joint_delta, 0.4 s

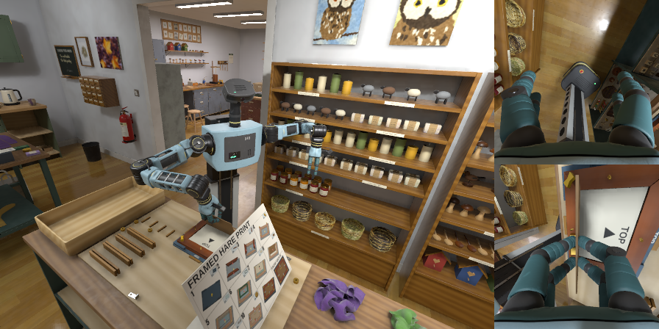R joints 37 77 -36 115 -74 93 -82, 368 -277 149, -19 39 -90, 40 -81 -43, 0, tips 18 -6 131, 19 7 130, -19 7 131, -19 -6 131. L joints 97 99 -82 132 -81 101 -14, 318 368 216, 0 0 -100, 67 -74 0, 112, tips 19 66 131, 19 -66 131, -19 -66 131, -19 66 131. Torso joints 721. Base. Camera 1117 -620 787, -75 50 -42, 54 84 4

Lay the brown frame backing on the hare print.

R476491501403566507408500t500515492i500477487m500476486r500522487 L500501500500500500500500
